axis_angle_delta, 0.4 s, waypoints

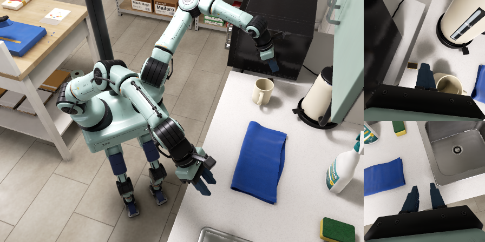R 545 106 176, 42 34 -85, 62 -78 0, 30. L 157 657 122, 29 41 -86, 82 -57 0, 0. Camera 880 -133 971, -58 27 -77, 43 90 -1

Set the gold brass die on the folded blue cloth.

right position: 0.0 0.0 0.0
left position: -3.4 1.8 -5.4; rotation: -0.29 0.12 0.95 0.8; gripper: 6.4
